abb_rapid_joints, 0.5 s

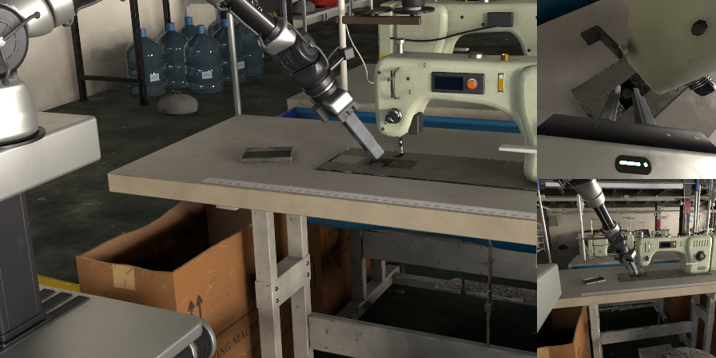R joints -73 69 -11 65 -21 15 46, 374 693 789, 42 42 -81, 71 -71 0, 28. Torso joints 192. Camera 1083 -987 1299, -48 83 -30, 87 48 -6
MoveAbsJ [-73.4,68.7,-11.2,65.2,-21.2,14.8,46.4], vmax, fine, tool0;
g_MoveTo 28.0;
Set_torso [192.3];

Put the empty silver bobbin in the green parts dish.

MoveAbsJ [-72.5,69.4,-10.6,64.1,-21.2,15.0,45.7], vmax, fine, tool0;
g_MoveTo 31.0;
